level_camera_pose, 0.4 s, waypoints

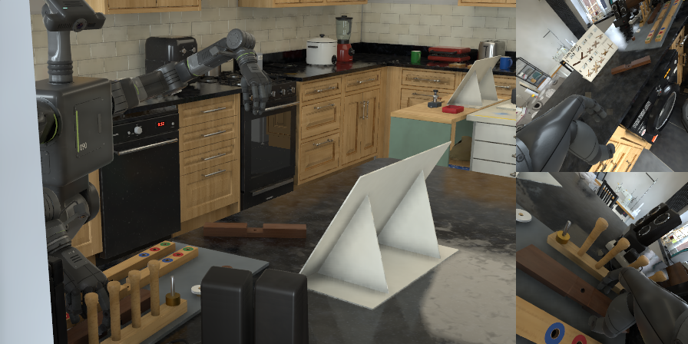R -296 586 1177, 0 100 -1, 87 0 -49, 50, tips 15 14 124, 23 79 125, 7 80 125, -10 40 66, -22 39 60. L -14 374 2184, 0 100 -1, -49 1 87, 49, tips 15 -15 124, 24 -79 125, 7 -79 126, -10 -40 66, -21 -39 59. Camera 625, 0 25 97, 100 -1 0
R426647544500600499587500451050t500500500i500500500m500500500r500500500l500500500 L496594796500600499451501587049t500500500i500500500m500500500r500500500l500500500

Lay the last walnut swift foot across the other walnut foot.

R426650544500600500587500451051t500501500i500499500m499500500r500500499l501499499 L496594796500600499451501587051t500501500
